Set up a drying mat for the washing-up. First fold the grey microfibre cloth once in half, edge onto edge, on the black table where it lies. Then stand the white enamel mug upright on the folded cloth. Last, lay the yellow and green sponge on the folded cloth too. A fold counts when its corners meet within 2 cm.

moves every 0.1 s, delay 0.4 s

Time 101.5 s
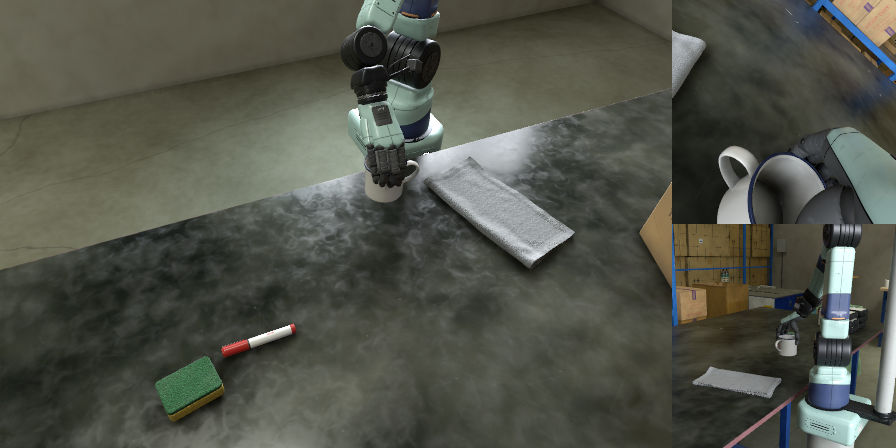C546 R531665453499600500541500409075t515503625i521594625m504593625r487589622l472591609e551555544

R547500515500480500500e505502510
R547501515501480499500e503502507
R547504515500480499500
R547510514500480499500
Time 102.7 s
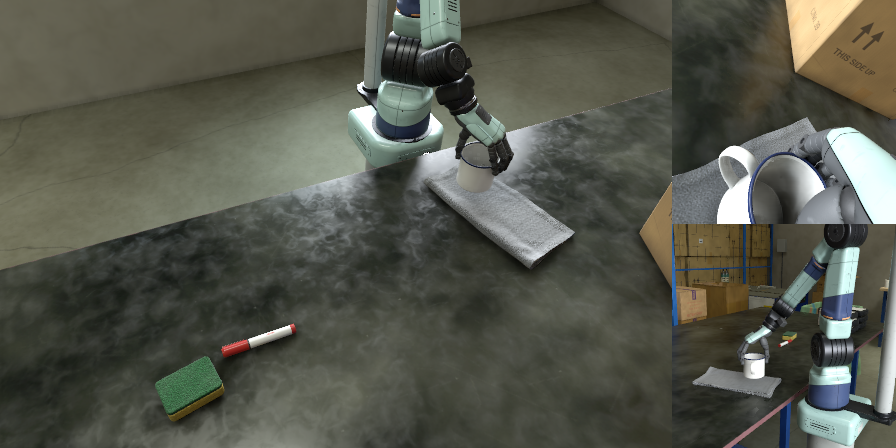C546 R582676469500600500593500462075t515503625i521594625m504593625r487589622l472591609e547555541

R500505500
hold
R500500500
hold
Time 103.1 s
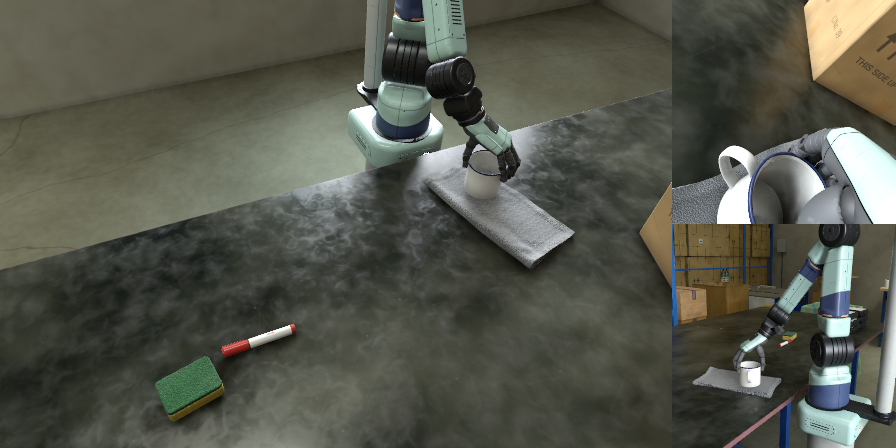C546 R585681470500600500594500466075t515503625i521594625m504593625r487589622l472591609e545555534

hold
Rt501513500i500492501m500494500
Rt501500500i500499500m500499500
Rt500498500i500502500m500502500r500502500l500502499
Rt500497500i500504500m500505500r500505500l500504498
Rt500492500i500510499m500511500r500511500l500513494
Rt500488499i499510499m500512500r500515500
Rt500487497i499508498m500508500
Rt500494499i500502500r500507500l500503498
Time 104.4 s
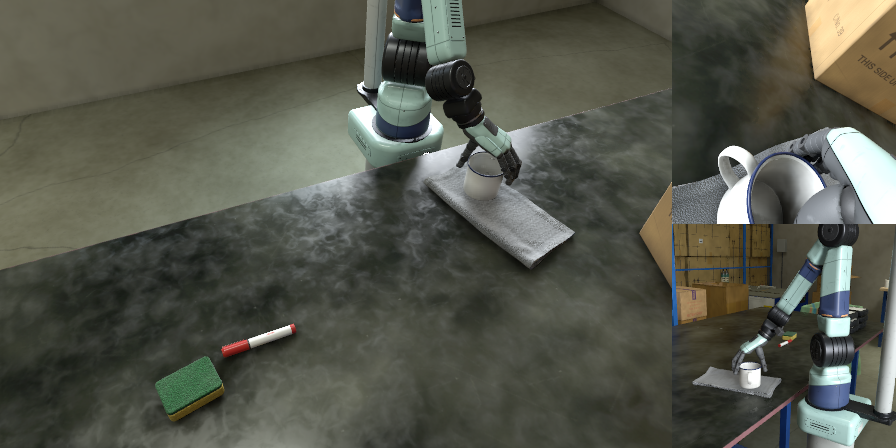C546 R585682470500600500594500466096t515487623i521607623m504607625r487605622l472604603e544555533

hold
Rt500501500
hold
hold
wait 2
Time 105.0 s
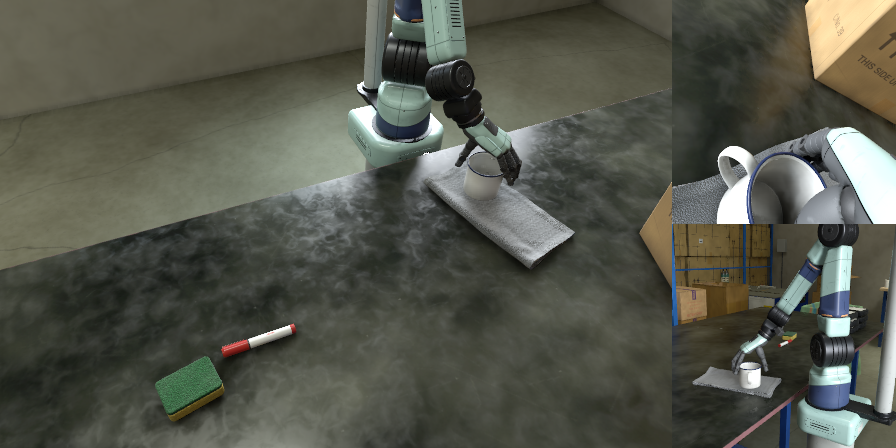C546 R585682470500600500594500466096t515488623i521606624m504607625r487607622l473602604e544555533

R500493500
R500484500
R500470500
R497461497500501500500
R487461488500505500500
R475470478500511500500
R463482468500516500500
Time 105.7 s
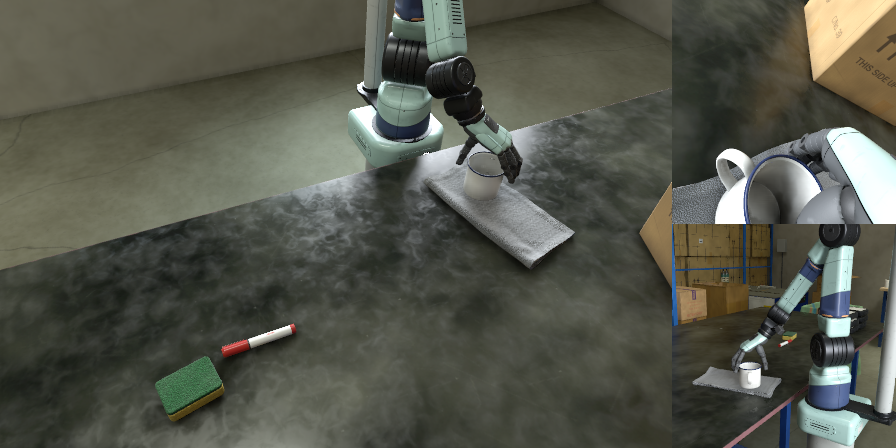C546 R585678470500600500594500466096t515488623i521606624m504607625r487607622l473602604e547555540

R457490463500519500500
R454496460501520500500
R454499460500520500500
R454500460500519500500
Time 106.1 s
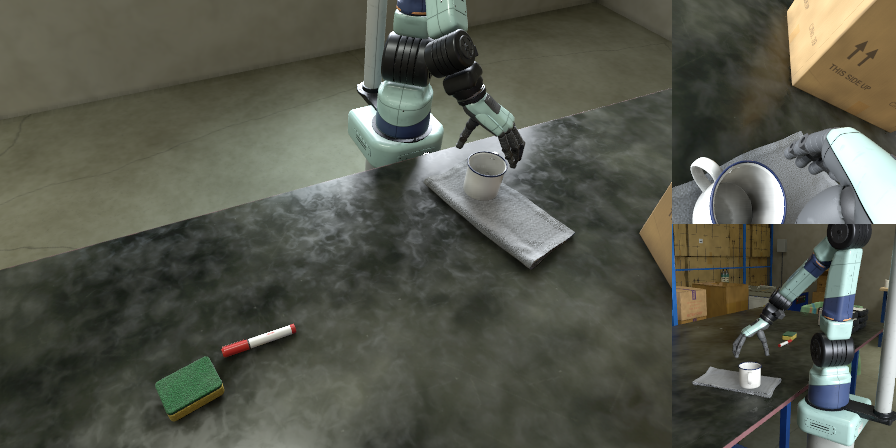C546 R579665465500600500591500458096t515488623i521606624m504607625r487607622l472602603e550556549

R454500461500520501500
R454500460500520501500
R454500460499520501500
R454500460499520500500
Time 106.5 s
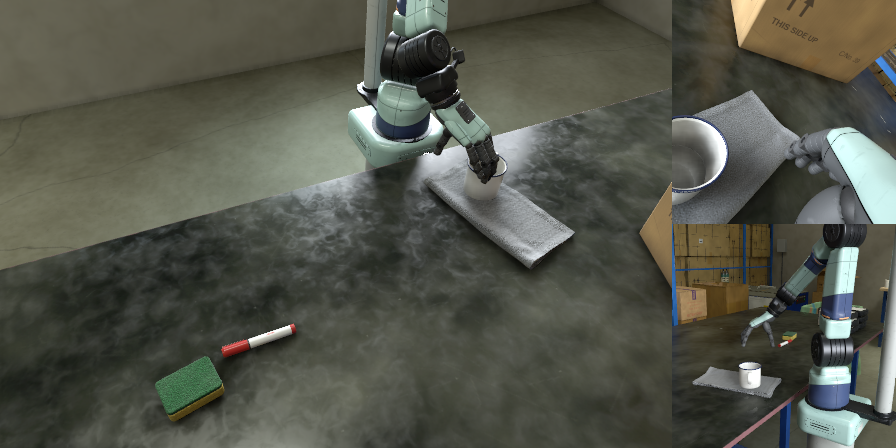C546 R562663450501600500577500436096t515488623i521606624m504607625r487607622l472602603e547555539

R454500461500520500500e481503474
R454500461500520500500
R454500460499520501500
R455500460499520501500
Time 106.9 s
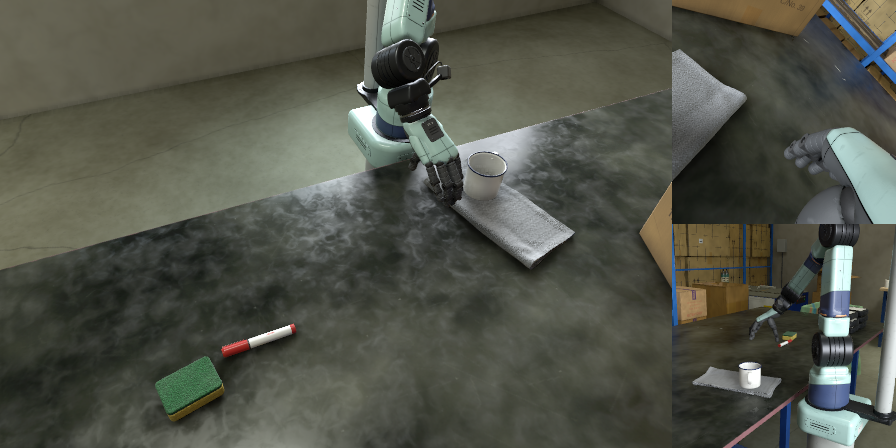C546 R544663434500600500557500418096t515488623i521606624m504607625r487607622l472603603e541555529

R455500460500520500500
R454500460499520499500
R454500460499520498500
R454500461498520497500
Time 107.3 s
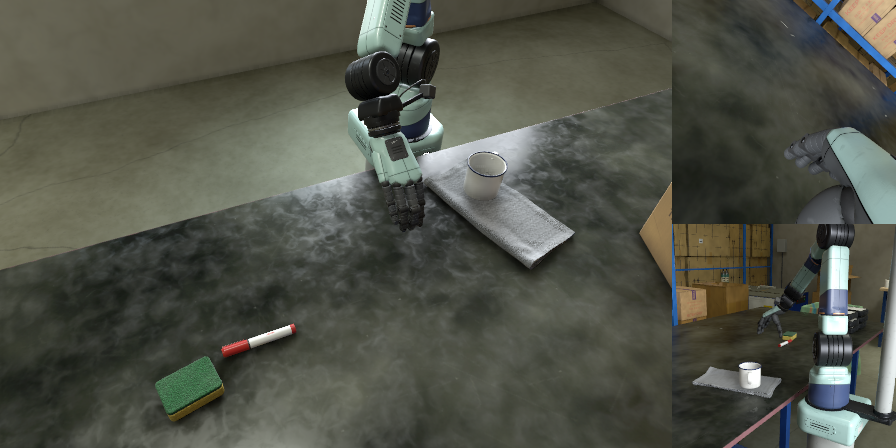C546 R527663419500600500533500406096t515488623i521606624m504607625r487607622l472603603e534557518

R454500461497519495500
R453500461497519495500
R453500461497520494500
R454500461497520495500
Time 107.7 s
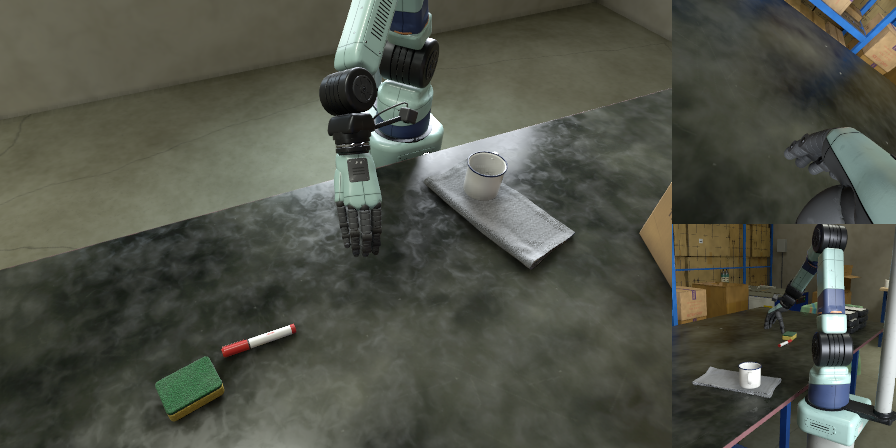C546 R509663404503600500507499400096t515488623i521606624m504607625r487607622l472603603e529561505

R454500461496520494500
R454500461497520494500
R454500461497520494500
R454500461497520495500
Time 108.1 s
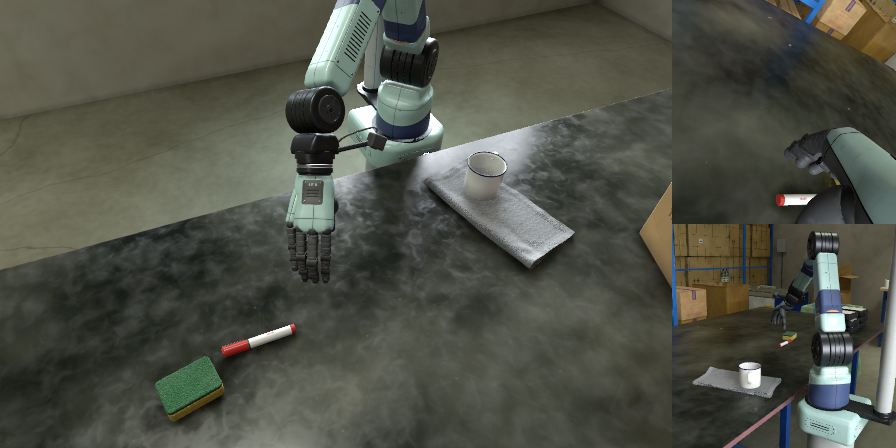C546 R492663388510599495481497402096t515488623i521606624m504607625r487607622l472603603e525568492

R454501461497520495500
R455504461497519495500
R455509462497519495500
R456516464497519495500
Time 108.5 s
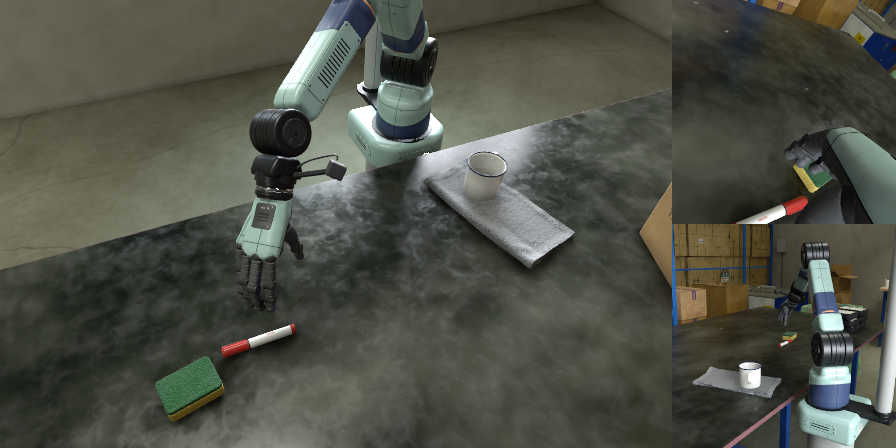C546 R474663373515598488456496410096t515488623i521606624m504607625r487607622l472603603e522578478

R458524465497518495500
R462531468497516495500
R468534473497514496500
R477528480497511497500
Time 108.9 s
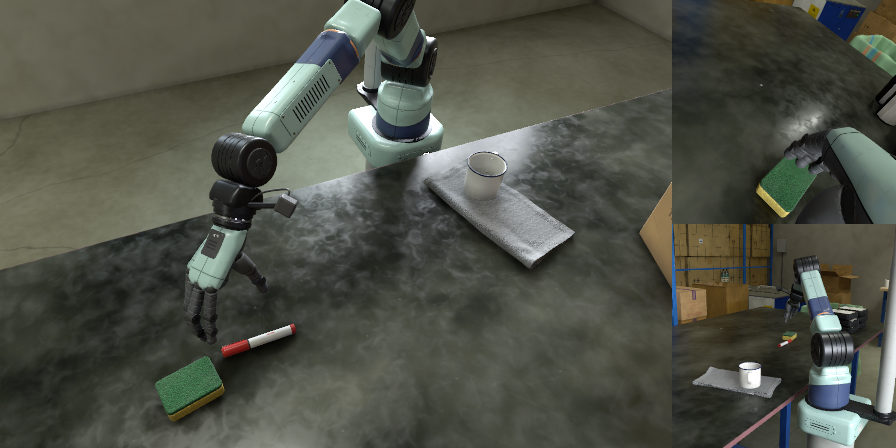C546 R457665358518596481434497425096t515488623i521606624m504607625r487607622l472603603e517595464

R485520487498507499500
R492510493499504500500
hold
hold
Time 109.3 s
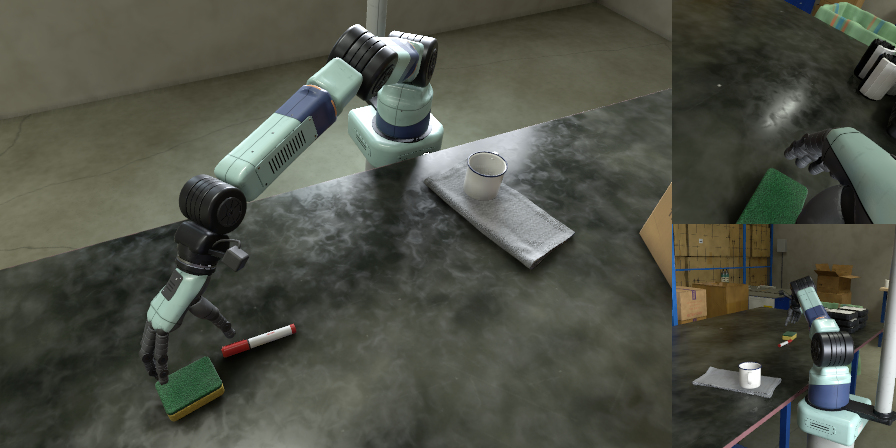C546 R443676346520594474420500439096t515488623i521606624m504607625r487607622l472603603e509617454

hold
hold
hold
hold
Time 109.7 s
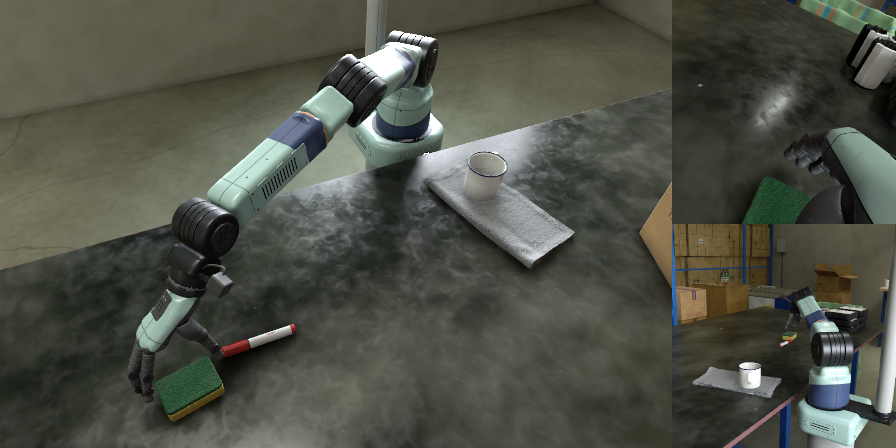C546 R441680343519594472417500444096t515488623i521606624m504607625r487607622l472603603e508622453

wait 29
R498506502
R497514503
R497523503
R499528501500500499500
R500526500
R500521500
